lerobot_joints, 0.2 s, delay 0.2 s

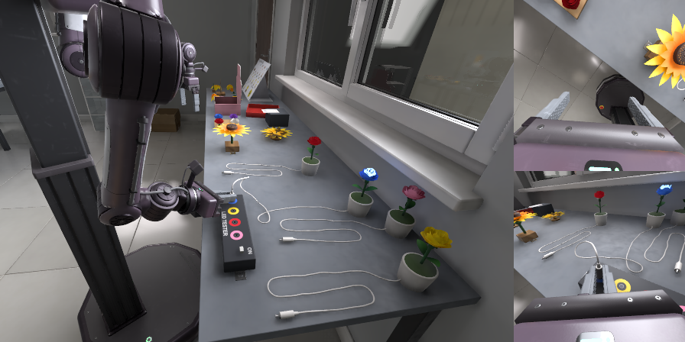R joints -20 39 -79 69 76 6 59, 208 -273 55, 92 6 -38, 6 -100 0, 11. L joints -16 0 3 112 6 -96 -9, 366 250 167, 0 0 -100, 0 -100 0, 110. Torso joints 903. Base. Camera -102 -720 456, 58 64 -50, 76 -65 5
{"right_j1.pos": -20.4, "right_j2.pos": 39.4, "right_j3.pos": -78.7, "right_j4.pos": 68.7, "right_j5.pos": 76.3, "right_j6.pos": 6.1, "right_j7.pos": 58.7, "right_grip.pos": 10, "left_j1.pos": -16.1, "left_j2.pos": -0.1, "left_j3.pos": 2.6, "left_j4.pos": 112.0, "left_j5.pos": 6.5, "left_j6.pos": -96.0, "left_j7.pos": -9.1, "left_grip.pos": 100, "t1.pos": 902.7, "forward.pos": 0.0, "left.pos": 0.0, "turn_left.pos": 0.0}

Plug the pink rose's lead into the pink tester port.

{"right_j1.pos": -20.6, "right_j2.pos": 39.6, "right_j3.pos": -78.7, "right_j4.pos": 69.1, "right_j5.pos": 76.4, "right_j6.pos": 6.1, "right_j7.pos": 58.6, "right_grip.pos": 23, "left_j1.pos": -16.1, "left_j2.pos": -0.1, "left_j3.pos": 2.7, "left_j4.pos": 111.9, "left_j5.pos": 6.5, "left_j6.pos": -95.9, "left_j7.pos": -9.1, "left_grip.pos": 100, "t1.pos": 902.8, "forward.pos": -0.1, "left.pos": 0.0, "turn_left.pos": 0.0}
